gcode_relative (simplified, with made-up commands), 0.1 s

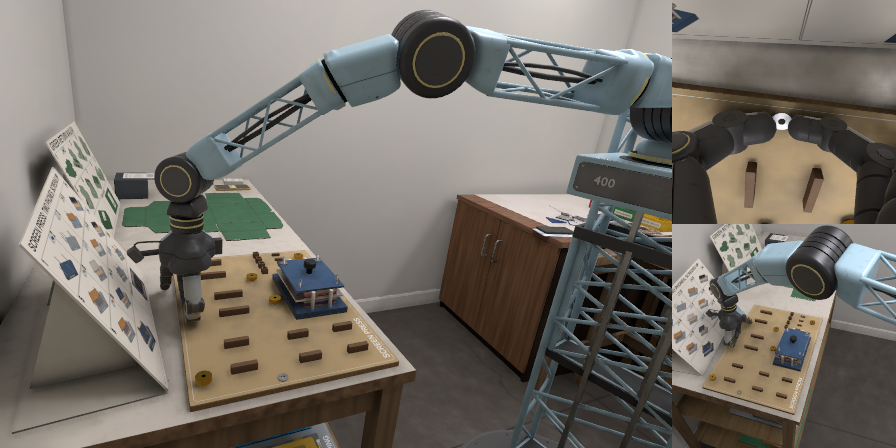R 809 -489 16, 0 0 -100, -13 -99 0, 9, tips 0 -19 158, 30 116 164, 0 14 160, -30 119 162. Camera 1022 241 472, -58 -75 -32, -81 58 9

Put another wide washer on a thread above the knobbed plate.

G91 G1 X-1.2 Y0.9 Z9.2 A0.0 B0.0 C0.5 S0.0
M100 (thumb) 0.0 1.6 -0.6
M100 (index) 0.0 -2.8 2.1
M100 (ring) 0.0 -1.4 1.1
